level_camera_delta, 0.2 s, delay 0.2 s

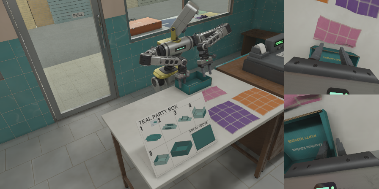R 233 843 1408, 0 100 0, -86 0 -51, 28. L 418 750 1388, 16 95 -27, -86 0 -51, 52. Base. Camera 1732, -6 54 84, 99 10 0

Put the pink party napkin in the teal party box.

R501472498500500500506 B500500500
